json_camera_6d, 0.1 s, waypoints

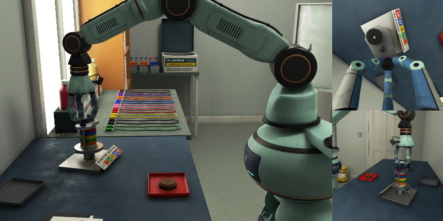R -281 26 1209, 0 96 27, 43 24 -87, 24, tips 0 -19 146, 18 10 146, -16 11 146. Base. Camera 516, 0 -96 -26
{"arm": {"position": [-0.281, 0.026, 1.209], "rotation": [0.904, -0.116, 0.412, 0.428, 0.243, -0.870], "gripper": 0.024, "thumb": [0.000, -0.019, 0.146], "index": [0.018, 0.010, 0.146], "middle": [-0.016, 0.011, 0.146]}, "base": [0.000, 0.000, 0.000]}

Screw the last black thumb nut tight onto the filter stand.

{"arm": {"position": [-0.281, 0.026, 1.208], "rotation": [0.970, 0.064, -0.236, -0.245, 0.264, -0.933], "gripper": 0.009, "thumb": [0.000, -0.007, 0.141], "index": [0.002, 0.002, 0.138], "middle": [-0.002, -0.001, 0.138]}, "base": [0.000, 0.000, 0.000]}
